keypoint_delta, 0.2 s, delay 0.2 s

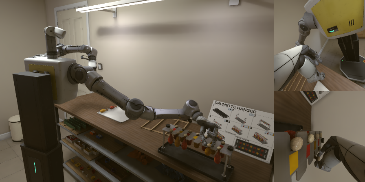R 391 515 827, -22 61 -76, 96 0 -28, 7, tips 16 34 134, 17 66 136, 7 48 68, -11 47 60. L -372 303 1456, 0 100 0, -27 0 96, 35, tips 14 -25 134, 25 -77 136, 7 -76 135, -11 -44 71. Base. Camera 691, 0 27 96, 100 -2 0

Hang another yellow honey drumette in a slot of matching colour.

R512503516507500498495500501t500504499i500496499m500500501r500500500 L500500500500500500500500500t500500500r500500499 B500500500
